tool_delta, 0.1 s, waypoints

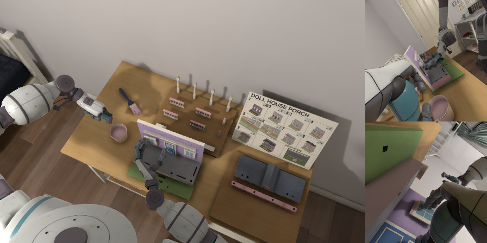R -134 1297 512, 42 0 91, -91 0 42, 80, tips 22 12 153, 34 103 155, 8 122 155. L -384 1268 642, 24 97 -10, -90 26 36, 19, tips 24 -30 133, 26 -86 135, 9 -54 93. Base. Camera 1441, 0 89 45, 100 0 0

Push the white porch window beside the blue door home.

R502494511503500499483t500500500i500500500m502464496 L498498499500501500501t500500500i500500500m500500500 B500500500
